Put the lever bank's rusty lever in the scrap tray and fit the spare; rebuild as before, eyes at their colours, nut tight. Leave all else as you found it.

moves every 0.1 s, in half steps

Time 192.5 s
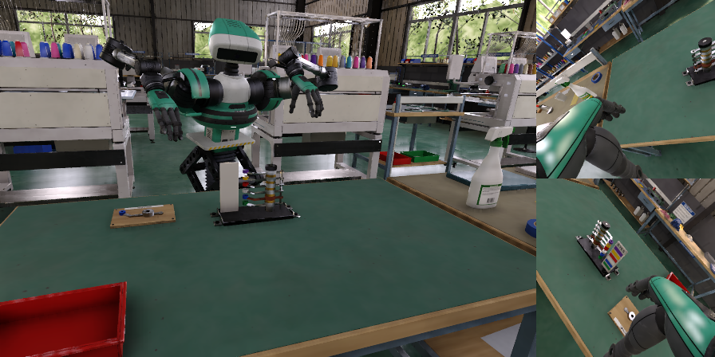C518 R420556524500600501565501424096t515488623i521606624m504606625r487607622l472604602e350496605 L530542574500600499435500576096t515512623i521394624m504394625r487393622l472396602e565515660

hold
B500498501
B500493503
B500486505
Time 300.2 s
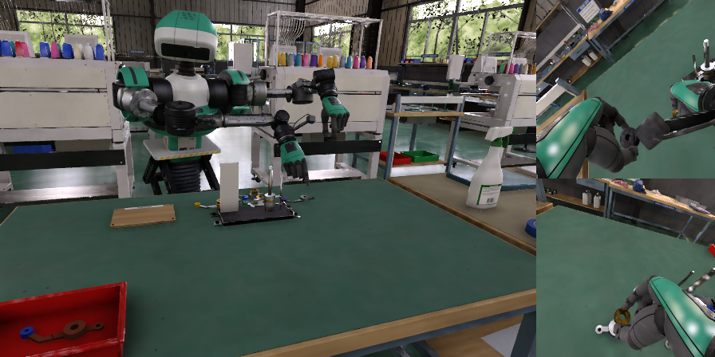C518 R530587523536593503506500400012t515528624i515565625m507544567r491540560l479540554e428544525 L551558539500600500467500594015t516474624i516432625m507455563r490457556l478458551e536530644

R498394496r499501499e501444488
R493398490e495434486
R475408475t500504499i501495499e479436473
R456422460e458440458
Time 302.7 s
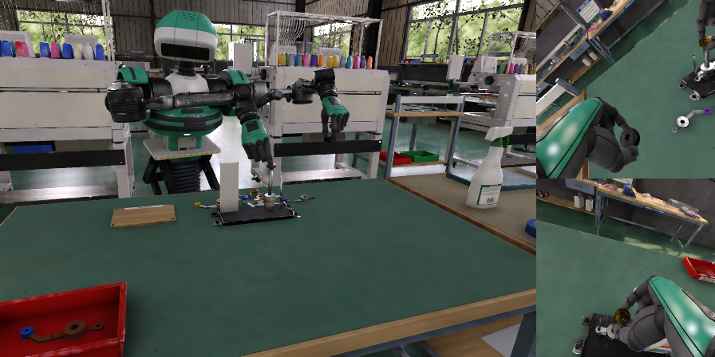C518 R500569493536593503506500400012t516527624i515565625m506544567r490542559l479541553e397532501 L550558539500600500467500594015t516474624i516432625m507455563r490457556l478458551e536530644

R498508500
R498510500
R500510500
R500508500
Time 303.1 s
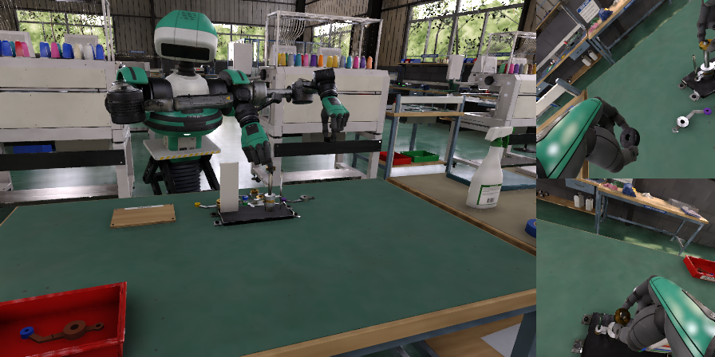C518 R500572493536593503506500400012t516527624i515565625m506544567r490542559l479541553e396533501 L550558539500600500467500594015t516474624i516432625m507455563r490457556l478458551e536530644

R500508502
R498508502
hold
R500502500
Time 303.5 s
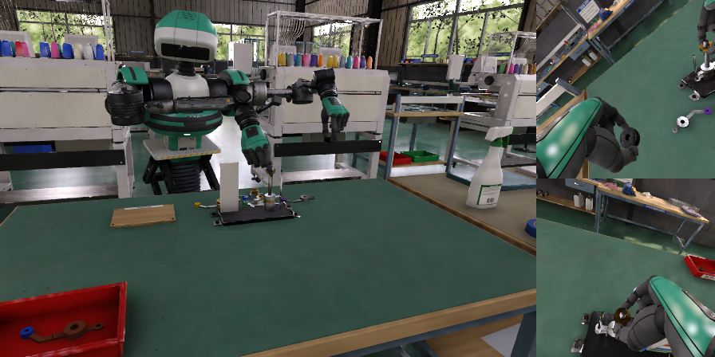C518 R500573493536593503506500400012t516528624i515565625m506544567r490542559l479541553e396534501 L551558539500600500467500594015t516474624i516432625m507455563r490457556l478458551e536530644

hold
hold
R498526502
R498554502e498518500 Lt500487497i502514496
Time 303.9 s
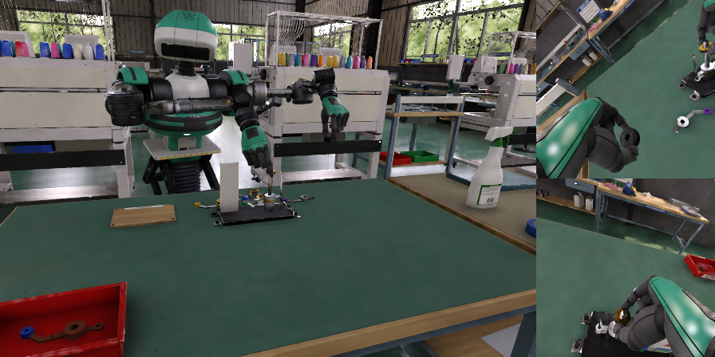C518 R500575493536593502506500400012t516528624i515565625m506544567r490542559l479541553e396535501 L551558540500600500467500594015t516474624i516432625m507455563r490457556l478458551e536530644

R500566502e500522500
R500562500i501493499e500524502
R498548502t499503500i501494499
R498530502t499502500i500496499
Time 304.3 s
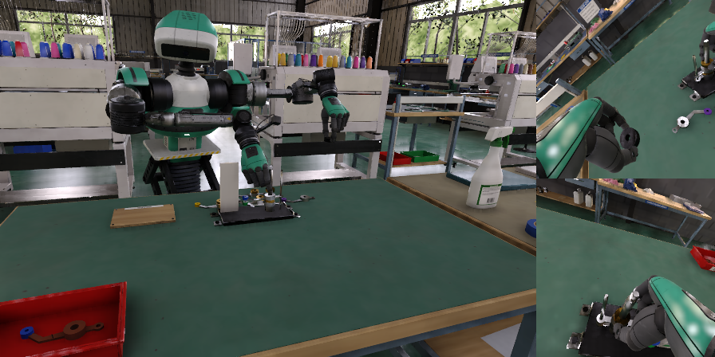C518 R500588493536593503507500400012t515527624i515565625m506544567r490542559l479541553e396540501 L551558539500600500467500594015t515474624i516433625m507455563r490457556l478458551e536530644

Rt500501500i500499500
Rt501500500i500501500
R500496502t500499500i500501500
R500490500t500498500i500502500
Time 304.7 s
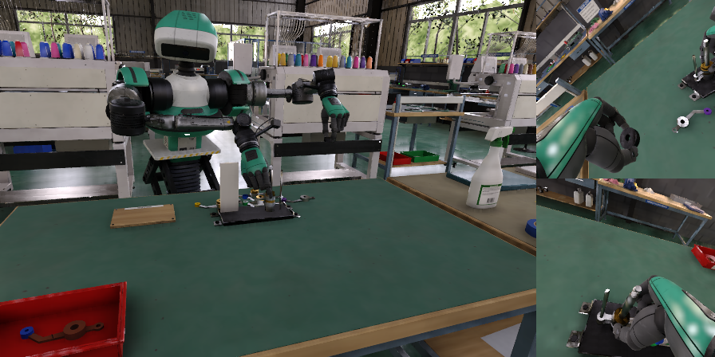C518 R500590493536593503507500400013t516527624i515567626m506544567r490542559l479541553e396541501 L551558539500600500467500594015t515474624i516433625m507455563r490457556l478458551e536530644

R500462500t500497500i500502500
R500430500t500494500i500506500m500500501r500500501l500500501
R500408500t500494500i500507500m500499503r500500502e500458496
R500402500t500495500m500499505l500499502e502452498
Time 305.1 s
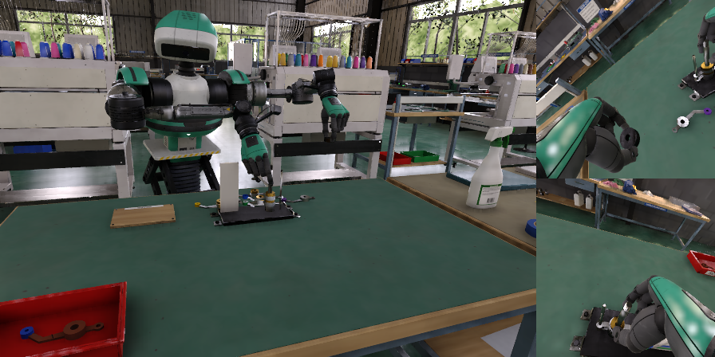C518 R500577493536593503506500400022t515522624i515573626m506544568r490542560l478541554e396535501 L551558539500600500467500594015t515474624i516433625m507455563r490457556l478458551e536530644

R498410506m500500505r500500502e502458500
R495424516t500498500m500500504r500500502l500500502e502466502
R488458539l500500502e498482500
R478490565m500500501r500500502e494494498
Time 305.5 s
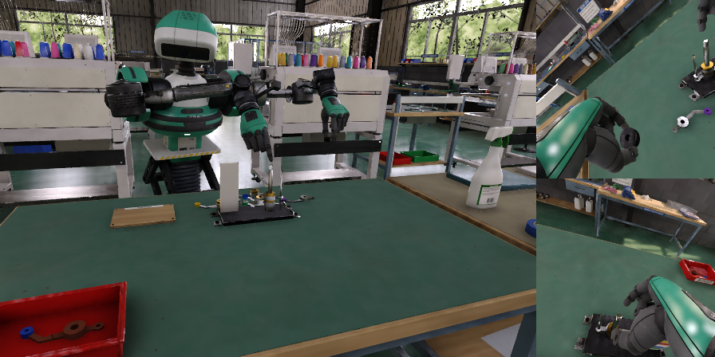C518 R499562497536593502506500400025t515519624i515575626m506543574r490542563l478540557e396528501 L551558539500600500467500594015t515474624i516433625m507455563r490457556l478458551e536530644

R472522579l500500502e496508498
R474540579
R479568561r500499501
R486588537l501499501 Lt502486497
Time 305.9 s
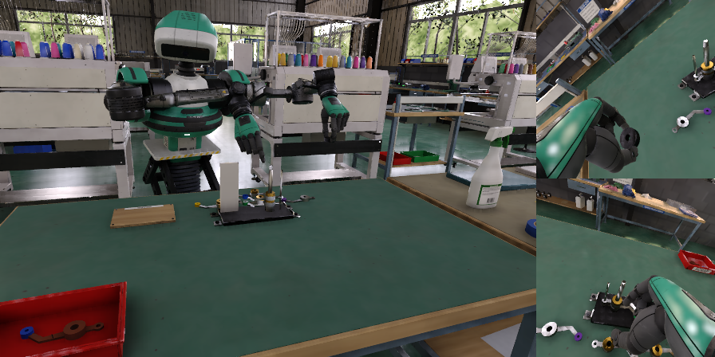C518 R493571512536593502506500400026t515518624i515575626m506543574r490542564l478540559e396532501 L550558540500600500467500594015t515474624i516433625m507455563r490457556l478458551e536530644

R493598518r500499501e502540502
R498600506r500499501e502538504
R500594502r500499501e502540506
R498580502e502536506
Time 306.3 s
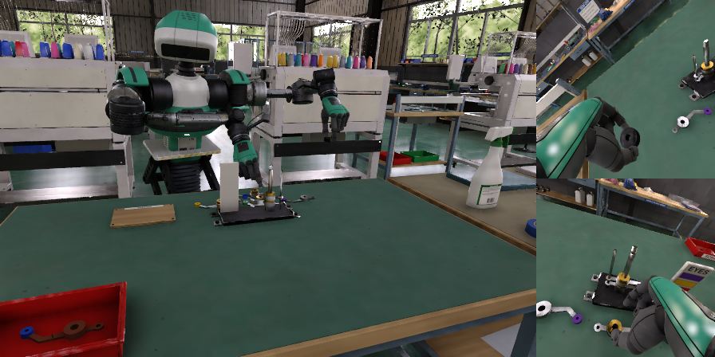C518 R492592514536593502506500400026t515518624i515575626m506543574r490540566l479539559e396541501 L551558539500600500467500594015t516474624i516433625m507455563r490457556l478458551e536530644

R498546502
R498516500
hold
hold
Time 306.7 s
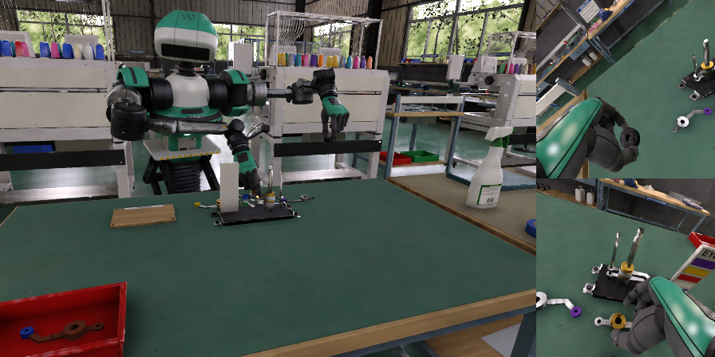C518 R492598515536593503507500400026t515518624i515575626m506543574r490540566l479539559e396544502 L551558539500600500467500594015t516474624i516433625m507455563r490457556l478458551e536530644

R502520500500498502500
R506538502500496502500
R504530502
hold
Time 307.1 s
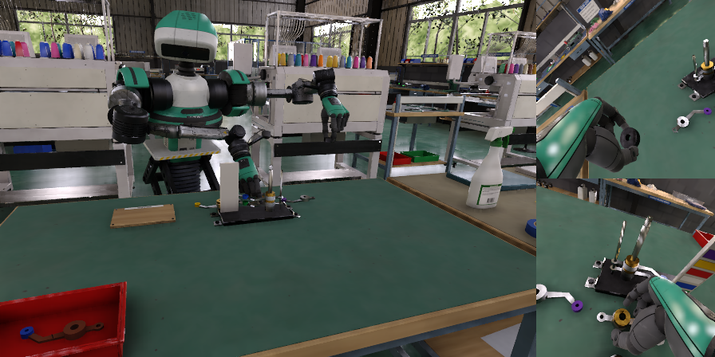C518 R493603515535594503508500400026t515518624i515575626m506543574r490540566l479539559e397547503 L551558539500600500467500594015t516474624i516433625m507455563r490457556l478458551e536530644

hold
hold
R500502500
R500506500
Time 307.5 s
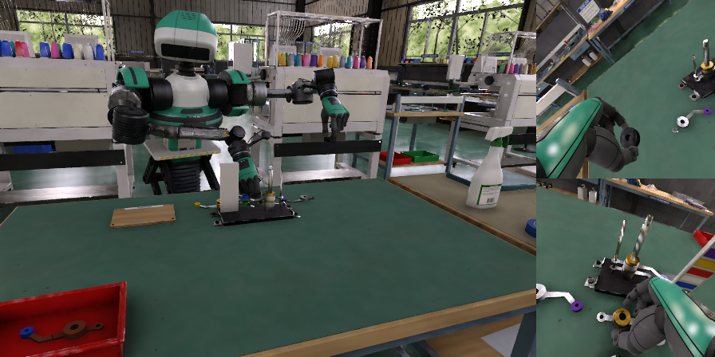C518 R493604515535593503508500400026t515518624i515575626m506543574r490540566l479539559e397547503 L550558539500600500467500594015t516474624i516433625m507455563r490457556l478458551e536530644

R500508500
R500508500
R498508502
R500498500
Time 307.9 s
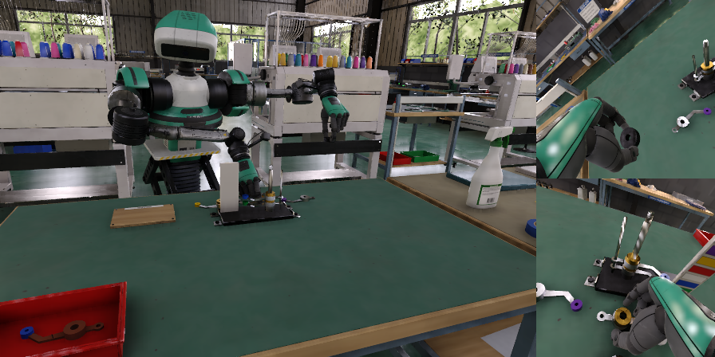C518 R493605515536593503508500400026t515518624i515576626m506543574r490540566l479539559e397547503 L550558540500600500467500594015t516474624i516433625m507455563r490457556l478458551e536530644

R500498500
hold
hold
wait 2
R498500502
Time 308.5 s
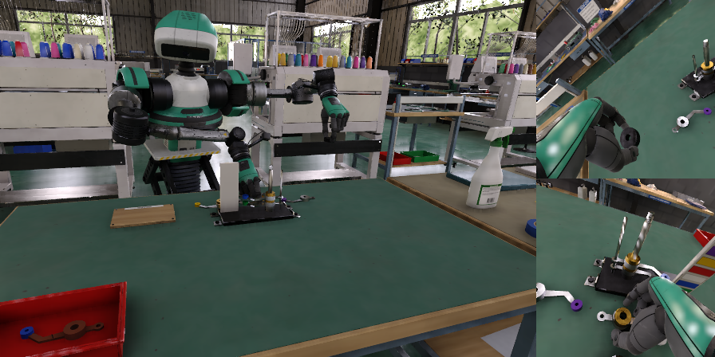C518 R493605515535593503508500400026t515518624i515576626m506543574r490540566l479539559e397547503 L550558539500600500467500594015t516474624i516433625m507455563r490457556l478458551e536530644

R498498504500498498500t500502500i500497500
Rt500505500i500494500
hold
Rt500504500i500494500
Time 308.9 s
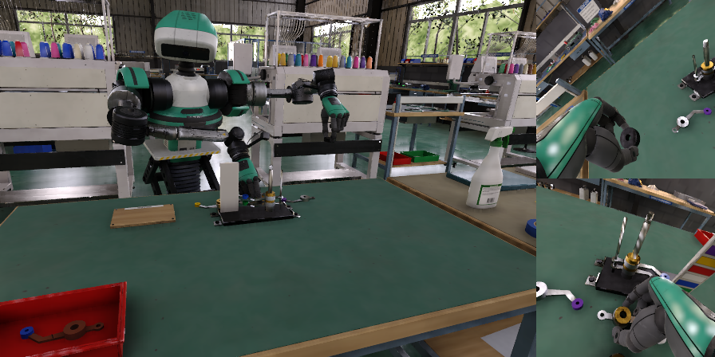C518 R493604515536593504509500400019t515523624i515570626m506543574r490540566l479539559e396548503 L550558539500600500467500594015t516474624i516433625m507455563r490457556l478458551e536530644

Rt500503500i500494500
Rt500503500i500494500
Rt500504500i500498499
Rt500503499i500495498
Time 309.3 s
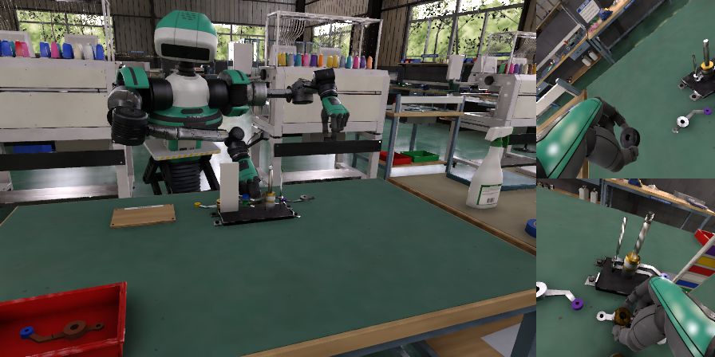C518 R493604515536593504509500400015t515525625i515567626m506543574r490540566l479539559e396548503 L550558539500600500467500594015t516474624i516433625m507455563r490457556l478458551e536530644

Rt500508498i501490497m500500498r500500498l500500498
Rt501513497i502485496m500500497r500500497
R500496500t501514497m500500497r500500497l501500497
R500484500500500504500m500500497r500500497
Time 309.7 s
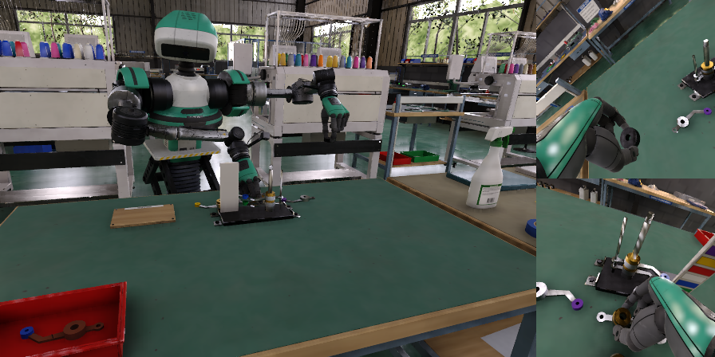C518 R493604515536593504509500400014t515525624i515565625m507543571r490540563l479539557e396547503 L551558539500600500467500594015t516474624i516433625m507455563r490457556l478458551e536530644

R500468500500500508500t501515496m500500497r500500497l501501497
R502446500m500500497r500500497
R502426500e502462494
R500412500t501514497m500500497r500501497l500500498
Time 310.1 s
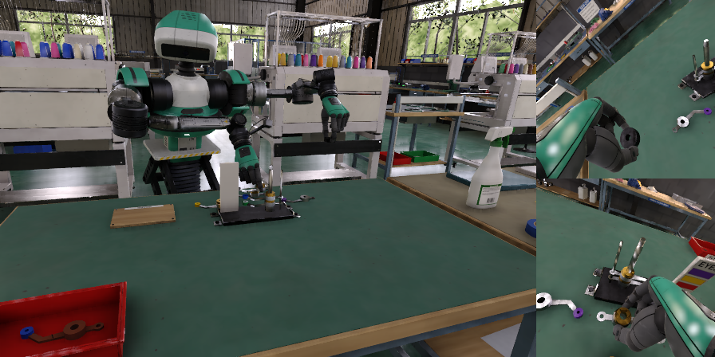C518 R493591515533594503509500400014t515526624i515565625m507543567r491540560l479540554e397542502 L551558539500600500467500594015t516474624i516433625m507455563r490457556l478458551e536530644

R500400500
R500398496500502500500m500500497l500500498
R503400490r499501498l500501499e502454498
R508412472e502456500
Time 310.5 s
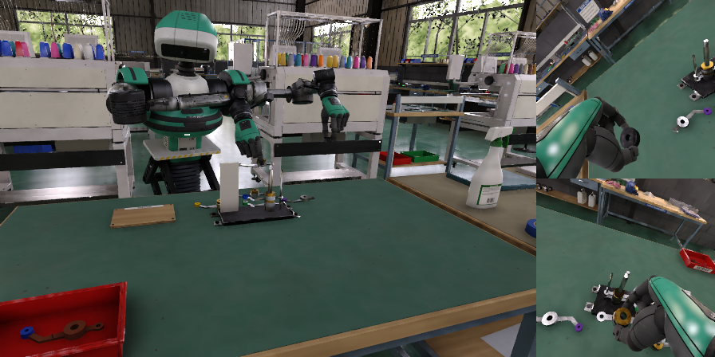C518 R493570513533594503508500400014t515525624i515565625m507544564r490541557l479541552e397533501 L551558539500600500467500594015t516474624i516433625m507455563r490457556l478458551e536530644

R515428455m500501499r499501499l500501499e498466500
R520452433e498478500
R522472421500502500500e500488500
R520488429e500496500
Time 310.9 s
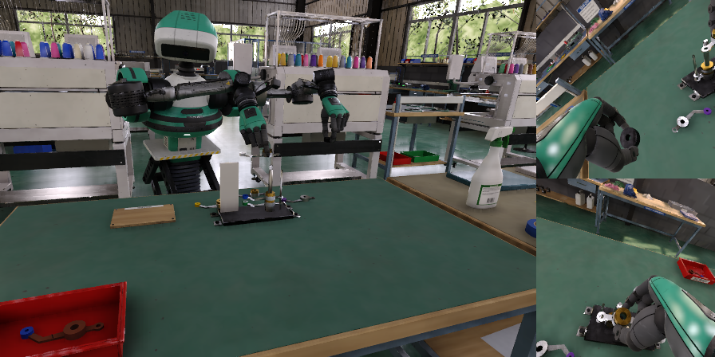C518 R498561499532595503507501400014t515525624i515565625m507544563r490542556l478541551e397528501 L550558539500600500467500594015t516474624i516433625m507455563r490457556l478458551e536530644

R515498447
R508514466498500498500
R503524482
R500518494
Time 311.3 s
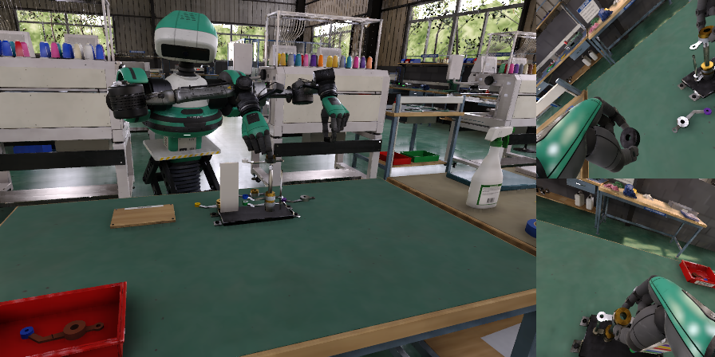C518 R500564493533594503507500400014t515525624i515565625m507544563r490542556l478541551e398529501 L550558539500600500467500594015t516474624i516433625m507455563r490457556l478458551e536531644

R500506498
hold
hold
R500498502500502500500
R502502500500506500500
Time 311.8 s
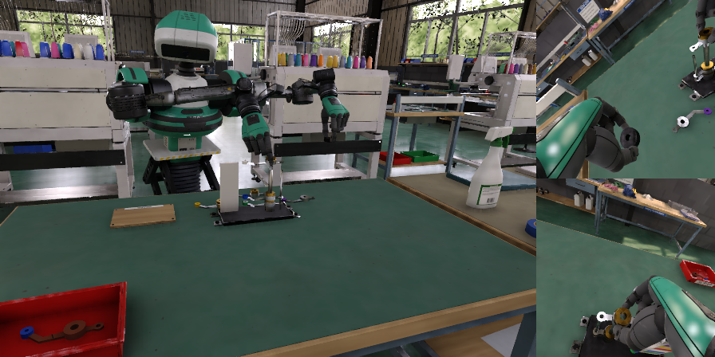C518 R500565492533594502507500400014t515525624i515565625m507544563r490542556l478541551e398530501 L551558539500600500467500594015t516474624i516433625m507455563r490457556l478458551e536531644

R502506500500510500500
R502508500
R500508500
R498510500
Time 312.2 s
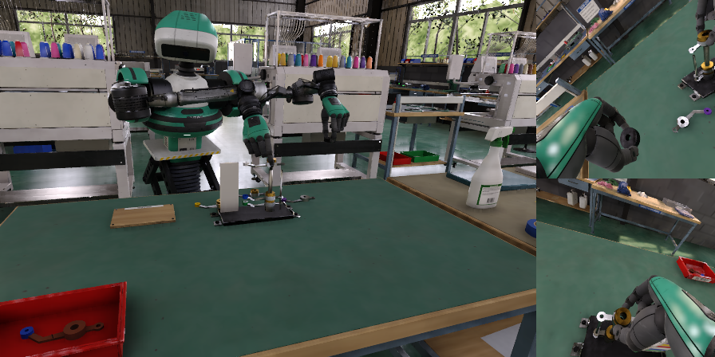C518 R500566492533594501502500400014t515525624i515565625m507544563r490542556l478541551e399531502 L551558539500600500467500594015t516474624i516433625m507455563r490457556l478458551e536531644

R498510502
R500510502
R500510500
R500510500
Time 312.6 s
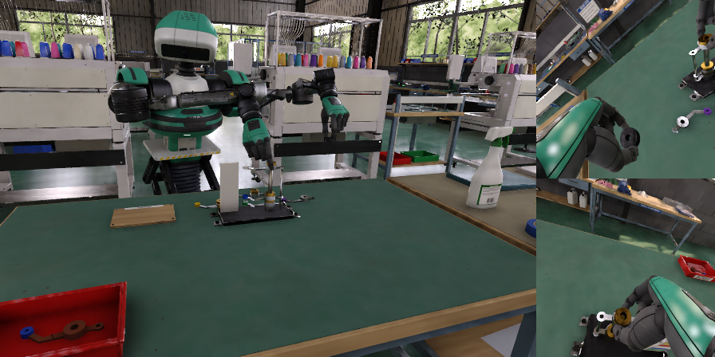C518 R500569492533594501503500400014t515525624i515565625m507544563r490542556l478541551e399532502 L551558539500600500467500594015t516474624i516433625m507455563r490457556l478458551e536531644

R498510500
R498510500t502514496m500501499r500501499l500501500
R500510500
R500510502
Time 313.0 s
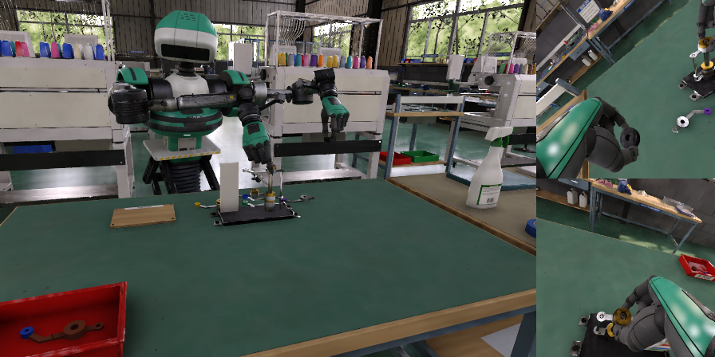C518 R500571492533594501502500400015t515525624i515565625m507545563r490543556l478542551e399533502 L550558539500600500467500594015t516474624i516433625m507455563r490457556l478458551e536531644

R500508502
R500504500
hold
hold
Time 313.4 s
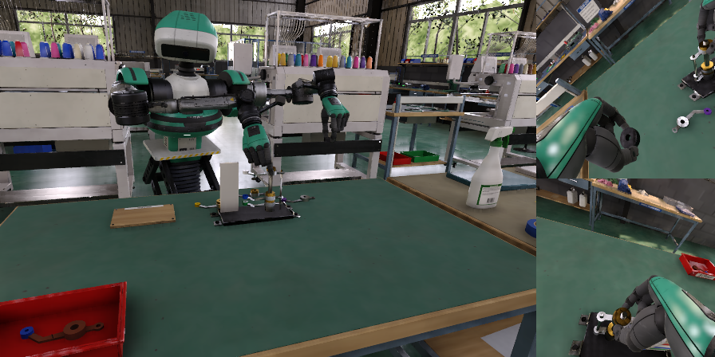C518 R500573492533594501502500400015t515525624i515565625m507545562r490543556l478542551e399534502 L550558539500600500467500594015t516474624i516433625m507455563r490457556l478458551e536531644

R498522502e500504500
R498546502e498514500
R500556500e500522502
R500554500e502524502
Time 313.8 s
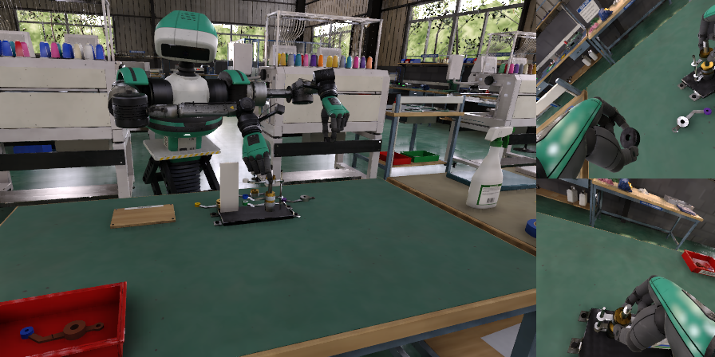C518 R500581492533594501503500400015t515526624i515565625m507545562r490543556l478542551e399536502 L551558539500600500467500594015t516474624i516433625m507455563r490457556l478458551e536530644

R498540500
R498526502t501510498i501490498
Rt500504499i500497499
R500500500t500499500i501500500
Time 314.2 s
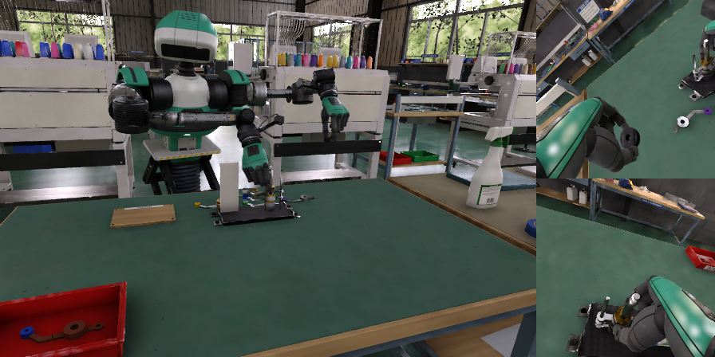C518 R500587492533594501503500400015t515525624i515566625m507545562r490543556l478542551e399539502 L551558539500600500467500594015t516474624i516433625m507455563r490457556l478458551e536530644

R500496500t500499500i500501500
R500490500t500498500i500501500
R500462500t500498500i500502500
R500430500t500494500i500507500m500499502r500499501l500499501
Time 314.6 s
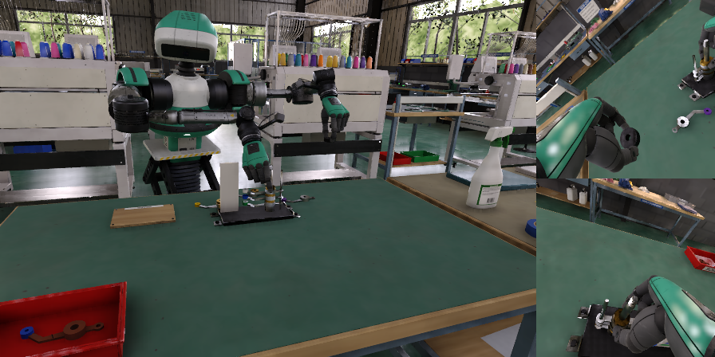C518 R500584492533594501503500400019t515523624i515568625m507545562r490543556l478542551e399538502 L551558539500600500467500594015t516474624i516433625m507455563r490457556l478458551e536530644

R500408500t500495500i500507500m500499505r500499502l500500503e500456498
R498404504m500499506r500498506l500499504e504452500
R495418514i500502500m500500506r500499504l501498506e502462502
R490444532500498500500m500500506r500498504l501498504e498476500
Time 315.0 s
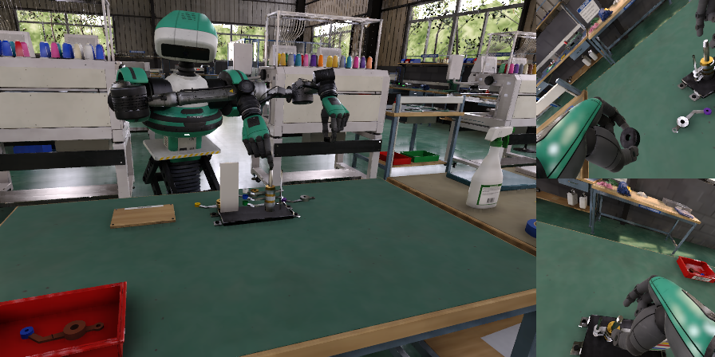C518 R500565493533594501502500400026t515518624i515575626m507544569r490541561l478541556e399529502 L551558539500600500467500594015t516474624i516433625m507455563r490457556l478458551e536530644

R481474559500496498500m500499505r500500505l500500502e492490498
R471498583500496498500l500500502e488502495
R467508594500494498500r500500502e494504498
R467514596500494498500r500500501e496508498
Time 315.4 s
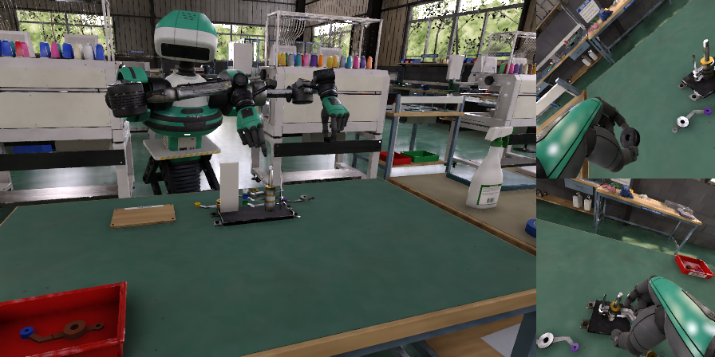C518 R494562509535594502506499400026t515518624i515575626m507543574r490540565l478540559e397529501 L550558539500600500467500594015t516474624i516433625m507455563r490457556l478458551e536530644

R467522594502494498500l501499501e502512500
R469536588502494500500e508518502 Lt502486496i501513497
R476562569500496500500e508530502
R485582545e508538504
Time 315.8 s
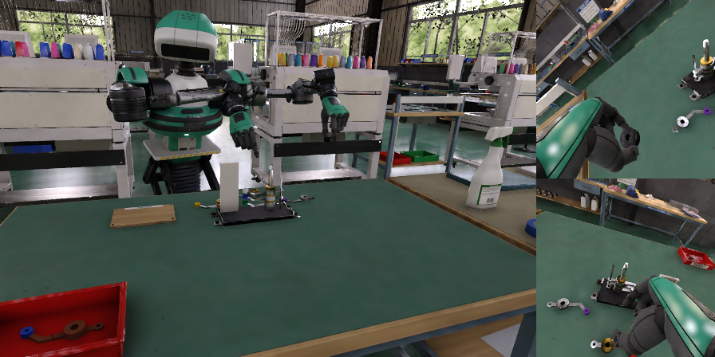C518 R488570527536593503510499400026t515518624i515575626m507543574r490540566l479539560e398532501 L550558540500600500467500594015t517473624i515432625m507455563r490457556l478458551e536530644

R491596524e504544504
R495600510e500544504
R498596502e498542504 Lt500487497
R500582500e500536504
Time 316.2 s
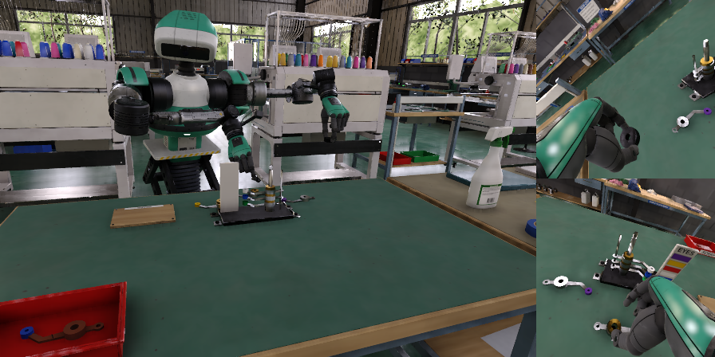C518 R486591530536593503510500400026t515518624i515575626m507543574r490540566l479539560e398542503 L551558539500600500467500594014t517473624i515432625m507455563r490457556l478458551e536530644

R500548500
R498516500
hold
hold
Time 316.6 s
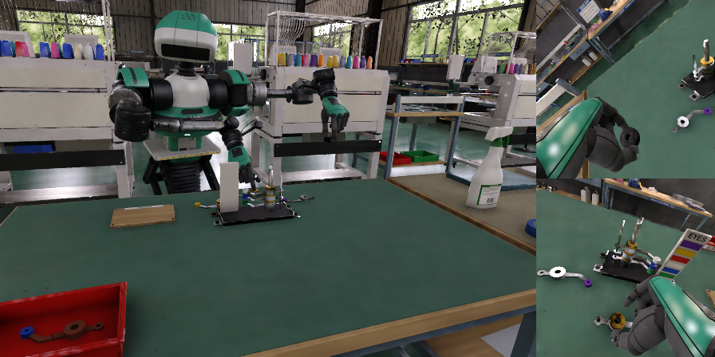C518 R486598530536593503510500400026t515518624i515575626m507543574r490540566l479539560e398545503 L551558539500600500467500594015t517473624i515432625m507455563r490457556l478458551e536530644

R502516502
R504532504
R504534502 Lt499487497i502514496
R502524502
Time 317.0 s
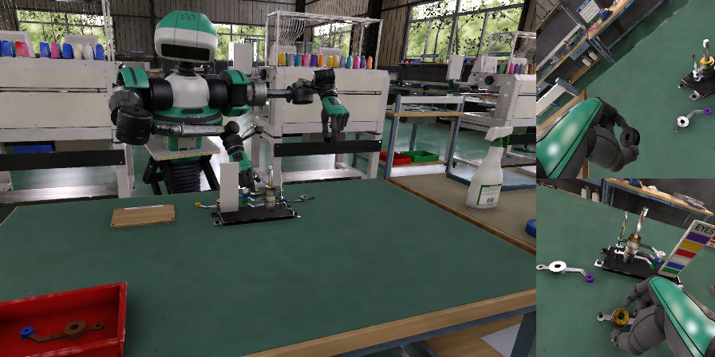C518 R487603531536593503510500400026t515518624i515575626m507543574r490540566l479539560e399548504 L551558539500600500467500594015t516473624i515432625m507455563r490457556l478458551e536530644

R500512502
hold
hold
Rt500502501i500497500
Rt500504501i500494500
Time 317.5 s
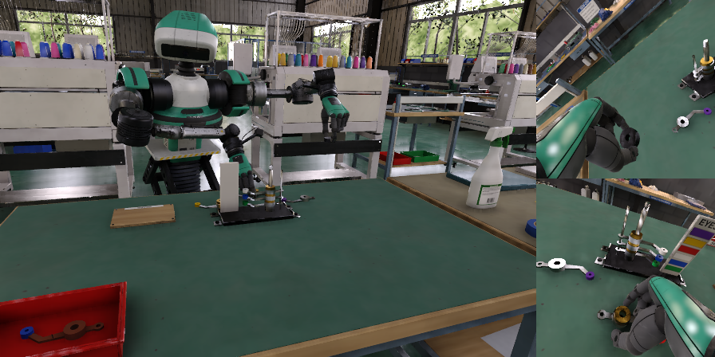C518 R487604531536593503510500400025t515518624i515574626m507543574r490540566l479539560e399548504 L551558539500600500467500594015t515474624i515433625m507455563r490457556l478458551e536530644

Rt500505500
Rt500506500i500494500
Rt500505500i500494500
Rt500505500i500494500
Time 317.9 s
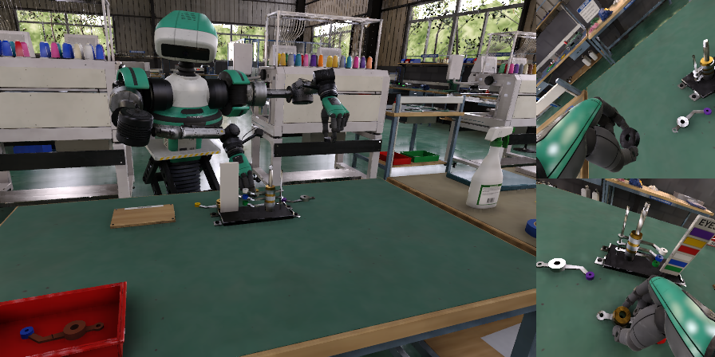C518 R487604531536593503510500400016t515524625i515568626m507543574r490540566l479539560e399548504 L550558539500600500467500594015t515474624i515433625m507455563r490457556l478458551e536530644

Rt500501499i500497499
Rt500507498i501493498m499500499r500500499l500500499
Rt501512497i502488496m500500497r500500497l501500497
Rt501516496i502486496
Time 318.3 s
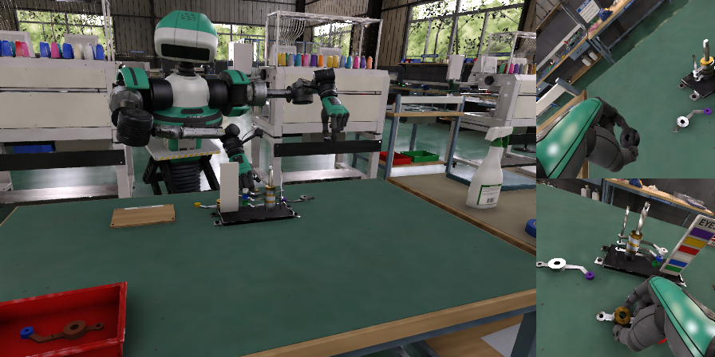C518 R487605531536593503510500400014t515525624i515566625m506543573r490540565l479539559e399548504 L551558539500600500467500594015t515474624i515433625m507455563r490457556l478458551e536530644

R500496500m500500497r500500497l501500497
R500484500500502504500m500500497r500500497l501500497
R500466500500502508500m500500497e512478501
R500442500m500500497r500500497l500500498e508466496
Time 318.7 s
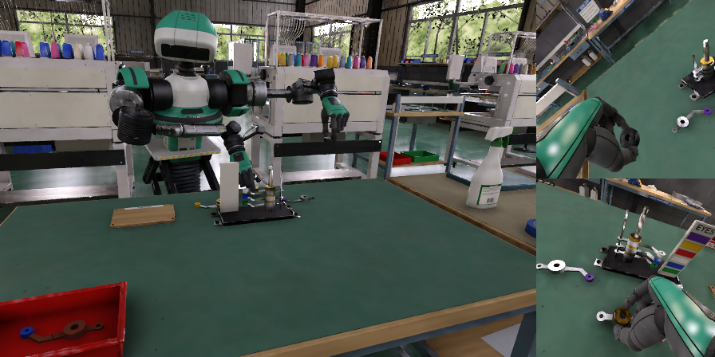C518 R487601531534594503509500400013t515526624i515565625m507543569r490540561l479539555e401546504 L550558539500600500467500594015t515474624i515433625m507455563r490457556l478458551e536530644

R500422500e502462494
R500406500t502514497i502486496m500500497r500501497l500501498e500460494
R500396498e500456496
R502396492e500454496
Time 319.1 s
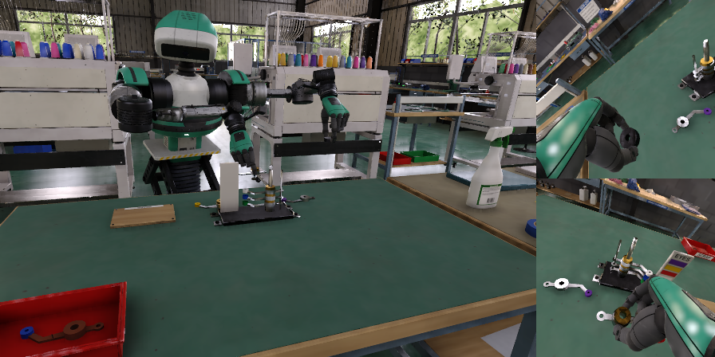C518 R487582530533594503509500400014t515526624i515565625m507543565r490540558l479540553e401538503 L550558539500600500467500594015t515474624i515433625m507455563r490457556l478458551e536530644

R507400482m500501498r500501499l500501499e498456496
R512418461e492464496
R519436437500502500500e486470495
R525460415m500501499r499501499l500501499e484482495
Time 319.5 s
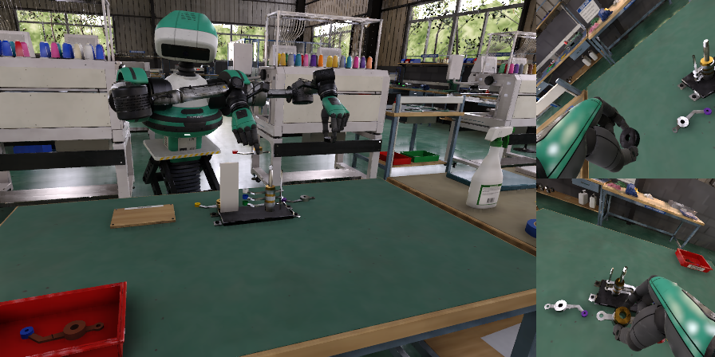C518 R490564522532595502508500400014t515526624i515565625m507544563r490541557l479541552e399529502 L551558539500600500467500594015t515474624i515433625m507455563r490457556l478458551e536530644

R529478403e486492495
R529488401e490496495
R529492405500502498500r500502499e494498498
R524496419
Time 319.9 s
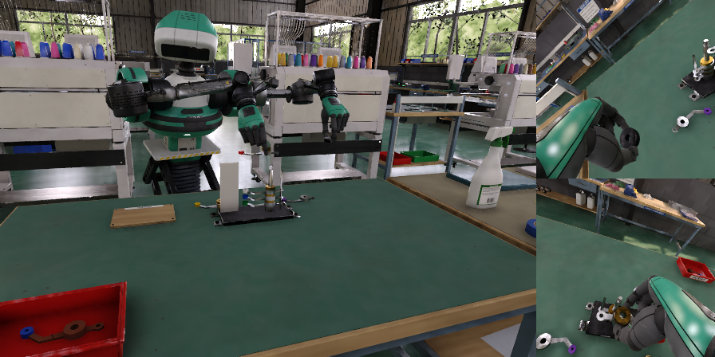C518 R497561502532595503508501400014t515526624i515565625m507545563r490542556l478542551e397528501 L551558539500600500467500594015t515474624i515433625m507455563r490457556l478458551e536530644

R517502439
R510516462
R505526480
R502520492
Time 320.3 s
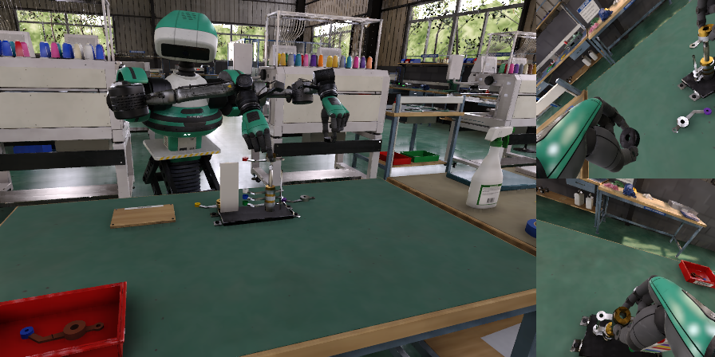C518 R500564493532595503507501400014t515526624i515565625m507545563r490543556l478542551e398530501 L551558539500600500467500594015t515474624i515433625m507455563r490457556l478458551e536530644

hold
hold
hold
R500502502498504500500
